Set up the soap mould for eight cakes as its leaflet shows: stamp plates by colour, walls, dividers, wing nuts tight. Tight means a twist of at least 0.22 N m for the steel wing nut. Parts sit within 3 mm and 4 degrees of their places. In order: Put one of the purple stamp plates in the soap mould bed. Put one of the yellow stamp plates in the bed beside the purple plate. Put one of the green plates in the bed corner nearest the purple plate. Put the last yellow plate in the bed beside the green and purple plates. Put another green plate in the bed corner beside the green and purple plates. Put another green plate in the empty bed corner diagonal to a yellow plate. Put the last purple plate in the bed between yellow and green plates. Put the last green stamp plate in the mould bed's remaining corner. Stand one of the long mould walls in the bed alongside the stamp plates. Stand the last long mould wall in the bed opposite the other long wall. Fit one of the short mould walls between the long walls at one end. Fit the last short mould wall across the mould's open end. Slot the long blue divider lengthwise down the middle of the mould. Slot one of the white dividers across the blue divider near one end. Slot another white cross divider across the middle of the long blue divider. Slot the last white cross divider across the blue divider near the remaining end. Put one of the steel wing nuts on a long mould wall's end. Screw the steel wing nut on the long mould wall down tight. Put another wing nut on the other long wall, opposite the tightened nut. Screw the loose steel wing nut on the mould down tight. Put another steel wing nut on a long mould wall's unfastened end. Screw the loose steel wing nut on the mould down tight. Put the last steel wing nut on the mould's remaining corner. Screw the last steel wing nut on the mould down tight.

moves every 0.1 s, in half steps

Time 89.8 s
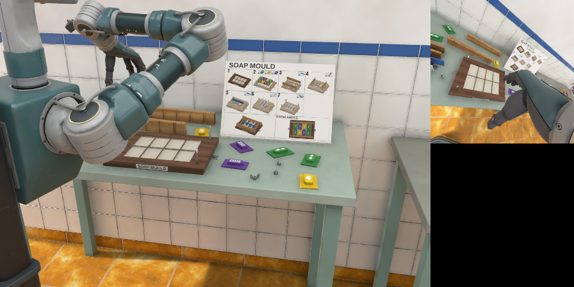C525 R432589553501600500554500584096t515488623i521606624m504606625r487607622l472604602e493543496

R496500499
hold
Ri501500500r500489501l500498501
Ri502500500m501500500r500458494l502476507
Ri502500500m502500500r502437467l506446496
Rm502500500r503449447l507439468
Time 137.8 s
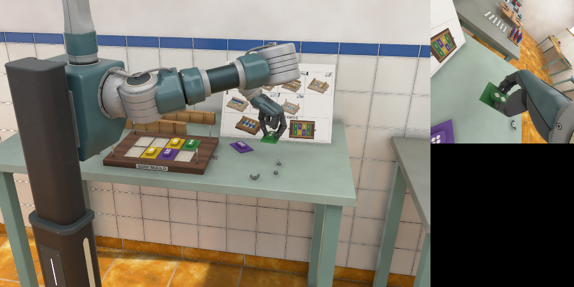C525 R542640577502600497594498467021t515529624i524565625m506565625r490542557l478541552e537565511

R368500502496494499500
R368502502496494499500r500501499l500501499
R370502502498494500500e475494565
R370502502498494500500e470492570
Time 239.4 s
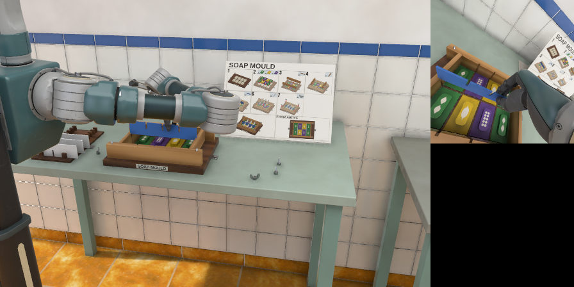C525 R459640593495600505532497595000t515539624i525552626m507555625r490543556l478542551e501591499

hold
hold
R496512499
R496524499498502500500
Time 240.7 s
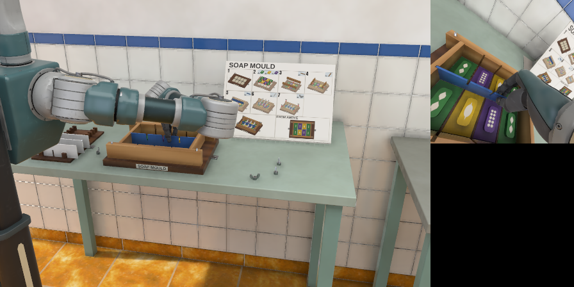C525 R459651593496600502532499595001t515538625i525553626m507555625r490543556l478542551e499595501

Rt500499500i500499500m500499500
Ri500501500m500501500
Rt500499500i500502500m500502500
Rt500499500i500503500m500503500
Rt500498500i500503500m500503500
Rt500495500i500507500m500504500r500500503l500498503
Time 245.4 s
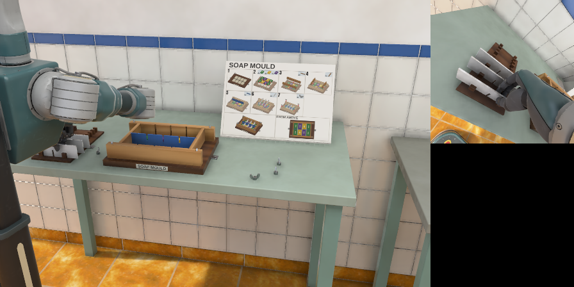C525 R363654585501600499521501598002t515539625i524557626m506555626r490540566l479539560e440607563

Rt500501499i500494499
Ri500496500m500500499
Rt501508497i499499499m500496498
Rt501513496i498498498m500494497r500500498l500500498
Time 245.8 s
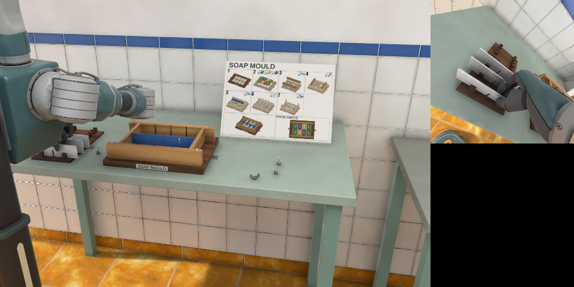C525 R363654586501600499521501598001t515538625i524554626m506555625r490540566l479539560e440607563

R498498500t502516495i498496497m500493497r500500497l501500497
R498486500t501514496i499494498m499493497
R500468498r500500497l501501497
R502440498r500500497
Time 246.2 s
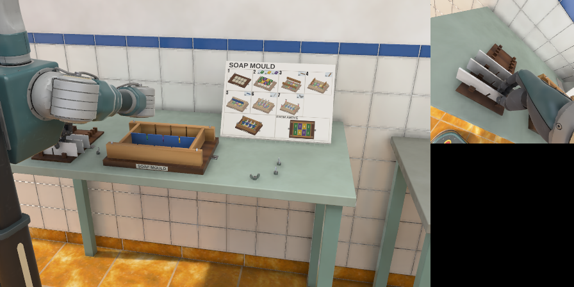C525 R363651586500600499521501598000t515541625i524555625m506555626r490540563l479539556e440606563

R510416500500506500500r500500497l500500498e506448515
R536404502500522500500r500500497l500500498e519410518
R564408503500540500500e534380512
R588438505500554500500r500501497l500501498e543382499
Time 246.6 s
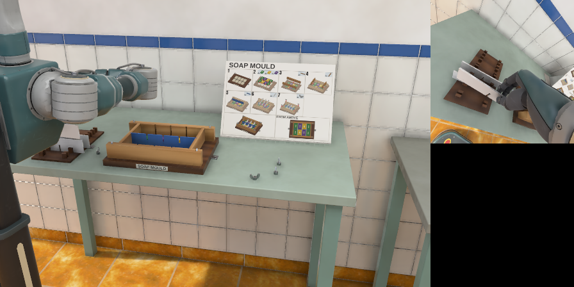C525 R370633586500600500536500593000t515541625i524555626m506555626r491540559l479540554e444589566

R601470505500564500500
R608492508500568500500
R610498509498568498500r499501499l500501499
R608502508498566498500e546368469
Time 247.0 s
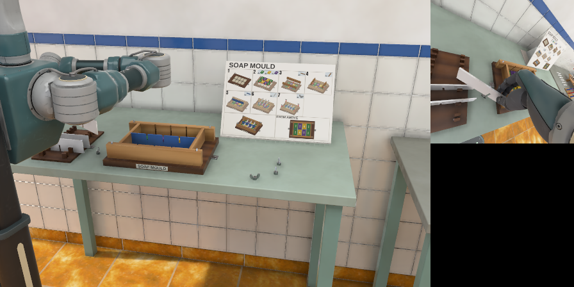C525 R392629588500600500574500567000t515541625i524555626m506555626r490541557l479541552e455580562

R608500508500566498500e537346464
R608494508500568498500m500492497r500501499l500501499e533388459
R606498508498568500500e531436463
R608498510500568500500e535456463
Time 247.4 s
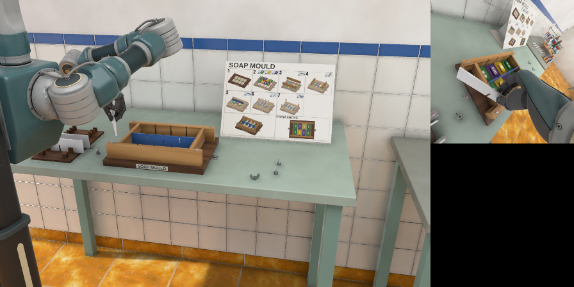C525 R416629590500600499597500525000t515541625i524555626m507555626r490542556l478542551e462555554

R604502510500564500500r500502499e528464466
R590512507500556500500e514468476
R572524506500546498500e508484487
R542530503500526498500
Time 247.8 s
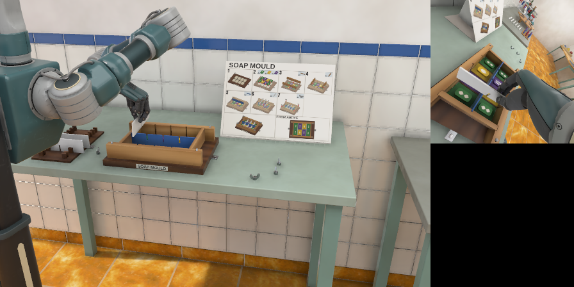C525 R435632591500600500599500483000t515541625i524555626m507555626r490543556l478542551e467549549

R514530500498510498500
R500518500
hold
hold
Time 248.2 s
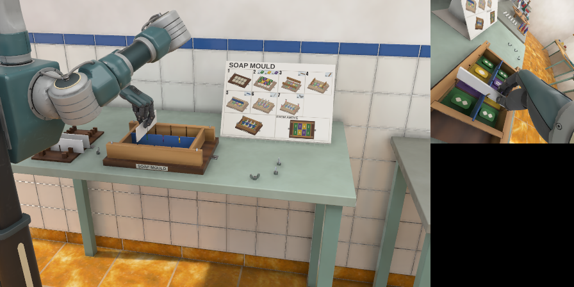C525 R438636592501600499598499479000t515541625i524555626m507555626r490543555l478542551e467551550

hold
hold
R496500499
R496502499
R494504499500498498500
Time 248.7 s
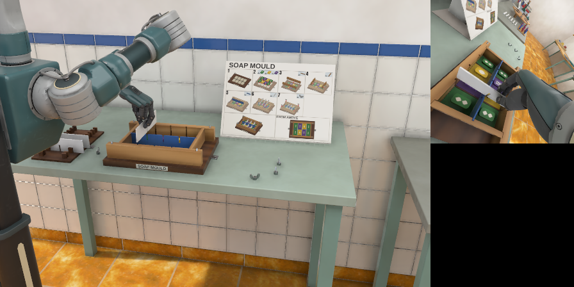C525 R438636592501600499598499479000t515541625i524555626m507555626r490543555l478542551e467551550

R494506501499496496500
R494508501499496494500
R496508499
R496508497
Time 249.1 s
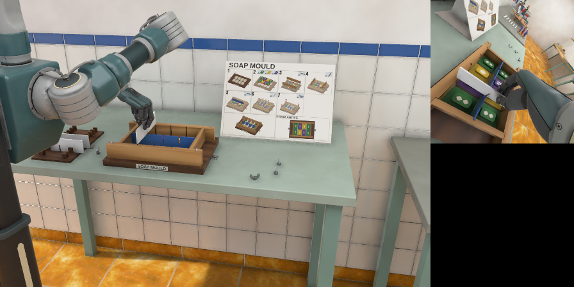C525 R437638592504600498598496481000t515541625i524555626m507555626r490543555l478542551e465552552

R498508498
R498508500
R498506500
R496504499t502512496m499492496
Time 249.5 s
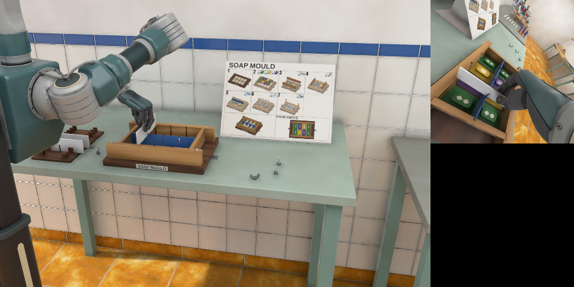C525 R437640592504600499598496481000t515541625i524555626m507555626r490543555l478542551e465553552

hold
hold
hold
R498500500
R498502500
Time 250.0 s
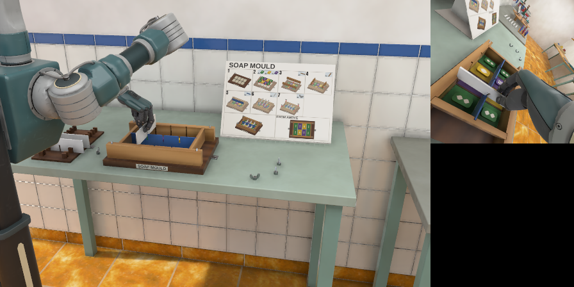C525 R437640592504600499598496481000t515540625i524555626m507554626r490543555l478542551e465553552

R498506500
R498508498
R498510498
R496510499
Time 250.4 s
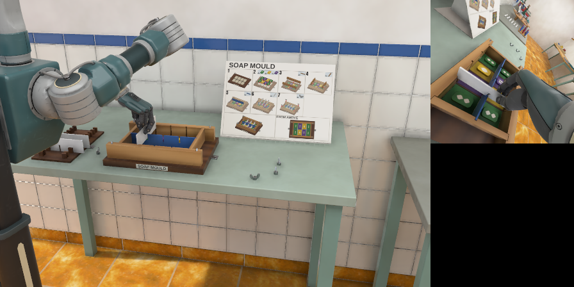C525 R437642592504600499598496481000t515540625i524555626m507554626r490543555l478542551e465554552

R496510499
R498510500
R498510500
R498510500
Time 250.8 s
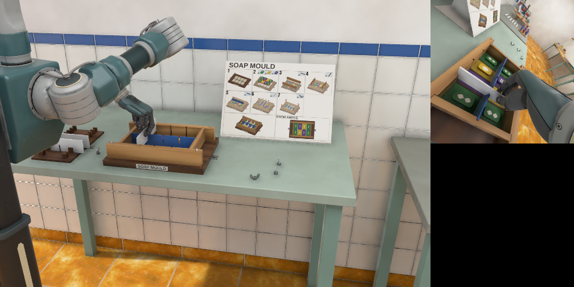C525 R437645592504600499598496481000t515540625i524555626m507554626r490543555l478542551e465556553

R496510499
R496512499
R496512497
R498510498
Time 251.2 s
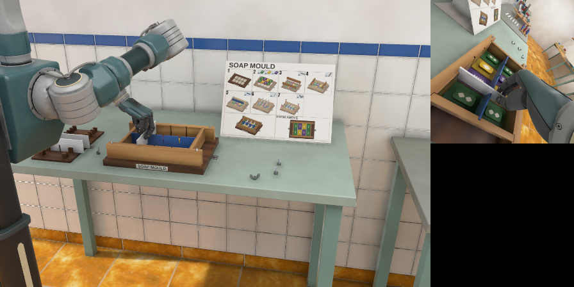C525 R437647592504600499598496481000t515540625i524555626m507554626r490543555l478542551e465557554

R498508500
R498510500t500512496m499491495
R498510500
R498510500
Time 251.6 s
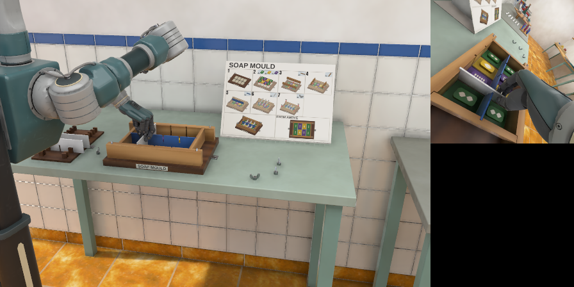C525 R437649592504600499598496481000t515540625i524555625m507554625r490543555l478542551e464559554

R498510498
R496508497
R496504499
hold
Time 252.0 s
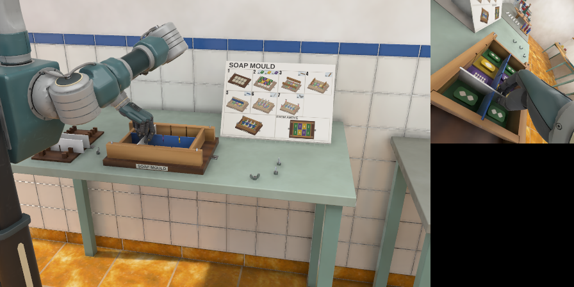C525 R437651592504600499598496481000t515540625i524555625m507554625r490543555l478542551e464560555

hold
Rt501509497i499496498m499494497
Rt500503499i500499499m500498499
Rt500499500i500501500m500501500
Rt500499500i500501500m500501500
Rt500498500i500502500m500502500
Rt500498500i500503500m500502500
R498500498t500494499i500505500m500505499r500499501l500499501
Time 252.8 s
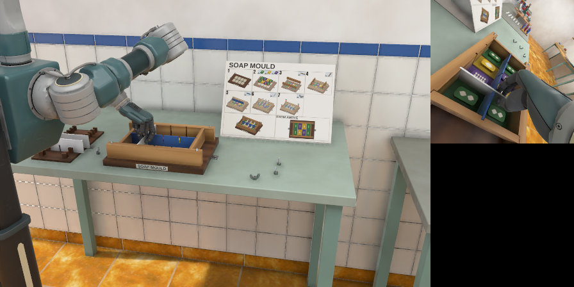C525 R437651592504600499598496481004t515537625i524557625m507557626r490543555l478542551e464560555

Rr500499502l500500503
Ri500502500m500503500r500498506l500499503
Rt500499500r500499504l501498506
R498498500t500497500i499502500m500503500r500498506l501498504
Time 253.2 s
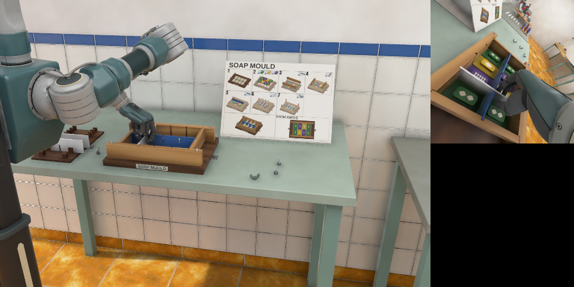C525 R437651592504600499598496481013t515533624i524561625m507561625r490541560l478541555e464560555

R498488500t500497500i499503500m500503500r500499505l500500503
R496472499l500500502
R488448498500496500500
R478432500500488500500r500500501
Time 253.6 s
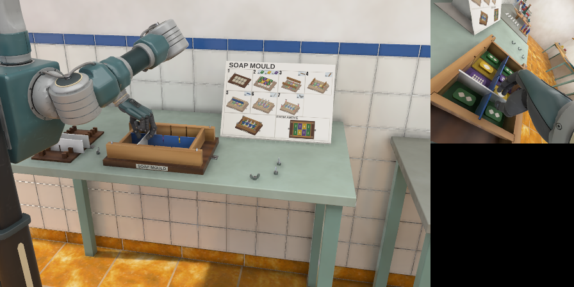C525 R437645592504600499598496482019t515530624i523564625m507564625r490540565l478540558e465557554

R445444503500468500500l500499501
R414472504500448500500
R398490505500438502500e447482523
R396496505500438502500
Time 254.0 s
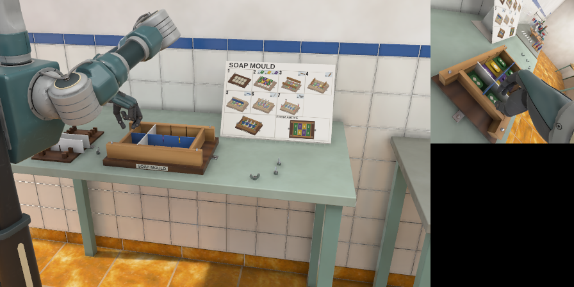C525 R422638593503600500599497515019t515530624i523564625m507564625r490540566l478539559e458550556

R396500503500438502500l501500500
R398500505500438502500
R398500505500438502500e466512521
R398500505500438502500e482544523
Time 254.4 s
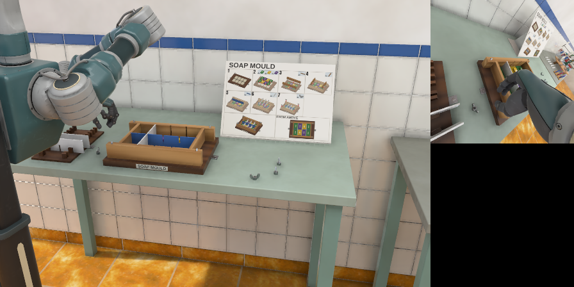C525 R400638594502600500582498557019t515530624i523564625m507564625r490540566l479539559e448550561

R398500505500438502500e494570525
R400500505500438502500e494580523
R400500505500438502500e488580520
R402504504500440502500e485588518
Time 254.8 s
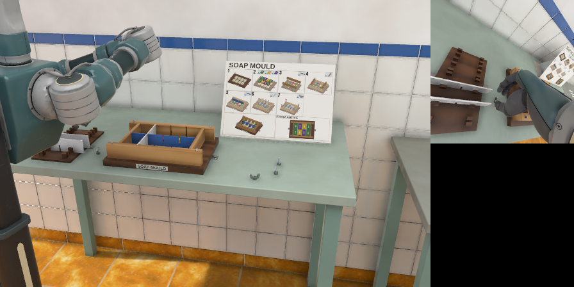C525 R379638596501600499549500587019t515530624i523564625m507564625r490540566l479539559e445565566

R416518504500448502500e488588512
R437534503500460502500
R465536500500478502500
R488528500
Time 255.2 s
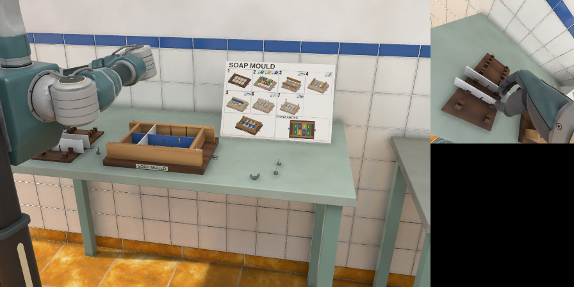C525 R365643596500600499521501598019t515530624i523564625m507564625r490540566l479539559e441577568

R498520498e509558495
R500508498502500500500e509550495
Re505522497
hold
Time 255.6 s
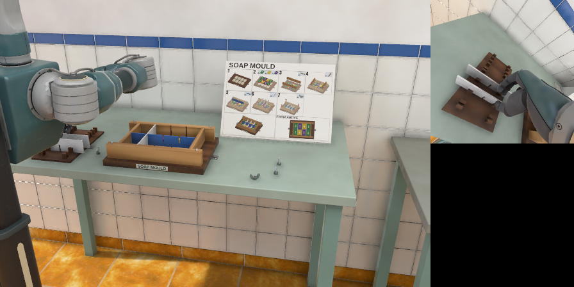C525 R365645596500600499521501598019t515530624i523564625m507564625r490540566l479539559e442585567

hold
hold
hold
R500500498
hold
R500500498
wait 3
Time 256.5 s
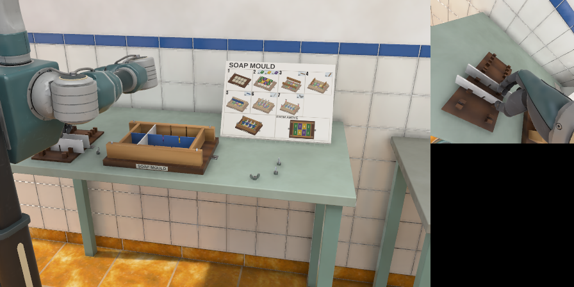C525 R365645596500600499521501598019t515530624i523564625m507564625r490540566l479539559e442585567

R500508500e500514498
R500518500e501530496
R500530498e503548492
R500536498e502556490
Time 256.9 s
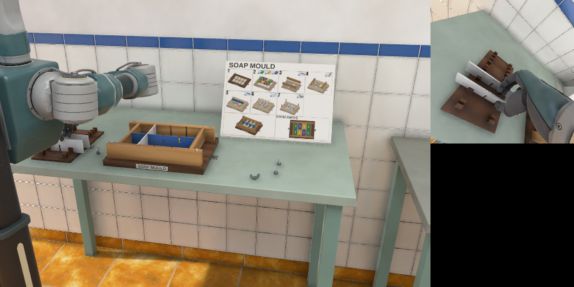C525 R365650596500600499521501598019t515530624i523564625m507564625r490540566l479539559e443590566

R498534498e502550490
R498524498t500502500i500498500m499497500e499536492
R498512498t500505500i500495500m499495500e501522494
Rm500495500e500506498
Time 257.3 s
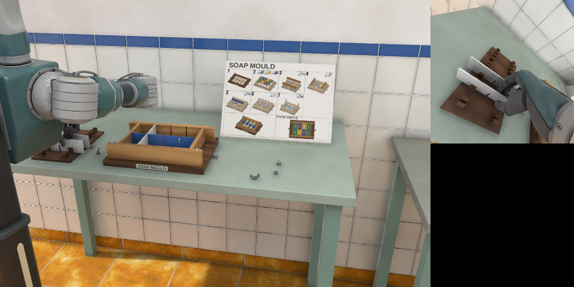C525 R365654596500600499521501598013t515533624i523561625m506560625r490540566l479539559e443598565

Rt500504500i500495500m500495500
Rt500504500i500495500m500495500
Rt500504500i500495500m500495500
Rt500504500i500495500m500495500
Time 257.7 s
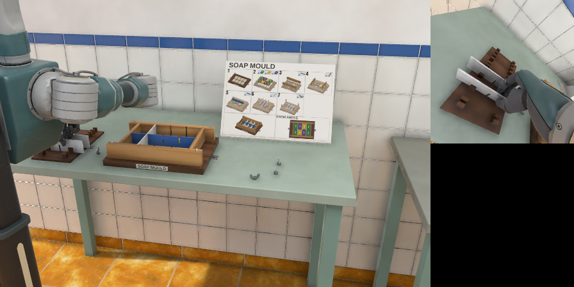C525 R365654596500600499521501598003t515537624i523555626m506555626r490540566l479539559e443598565

Rt500504500i500495500m500495500
Rt500501499i500499499m500499499
Rt501506498i499498499m500497498r500500499l500500499
Rt501510496i499496498m499495497r500500497l500500497
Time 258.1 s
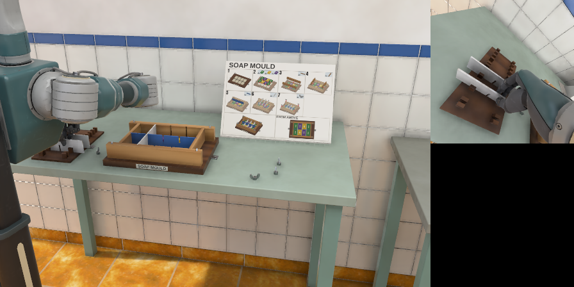C525 R365654596500600499521501598001t515538624i523554625m506554626r490540565l479539559e443598565

Rt501511496i499495498m499494497
Ri499494498r500500497
R500486498t501510497m500494497r500500497l501501498e498506498
R500468498l501501498e500504498
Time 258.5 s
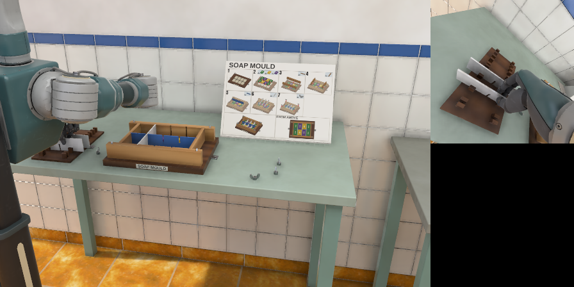C525 R365652596500600500521500598000t515539624i524553625m506554625r491540561l479540556e443599565

R502440498500502500500r500500497l501501498e504484503
R513416498500508500500r500500497l500500498e509464506
R541404495498522500500e521430506
R573412490498538500500r499501498l500500498e536392500
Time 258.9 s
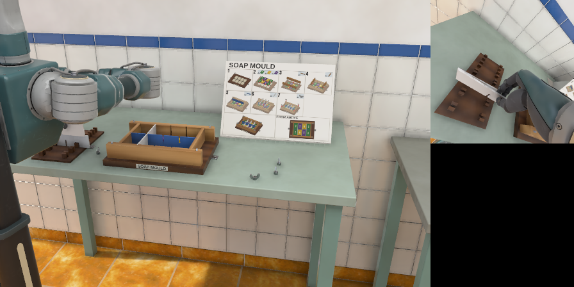C525 R371635596500600499532501595000t515539624i524553625m506553625r491540558l479540553e445591566

R599438489500552498500
R618468488500562498500
R626490487500566500500r500501499l500501499
R630498488500568500500
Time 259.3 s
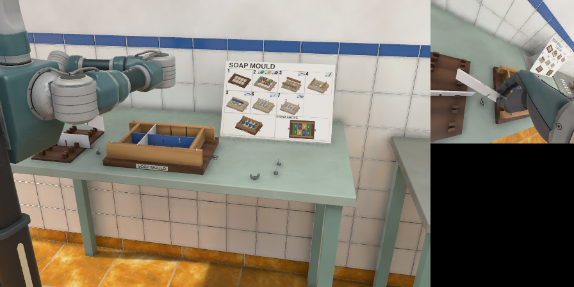C525 R396629594500600500569500572000t515539624i524553625m506553625r490541557l479541552e458581561

R628502487500568498500
R628502487498568498500r500501499l500501499
R628500489498568498500e545342451
R628500489500568498500e511272445
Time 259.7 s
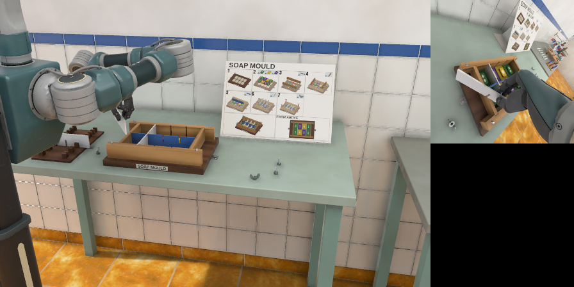C525 R422630591500600500594500534000t515539624i524553625m506553625r490542556l478542551e470570552

R632494488500572498500e518346440
R628494487500570500500e542462446
R611514491498558502500
R588526495498546500500
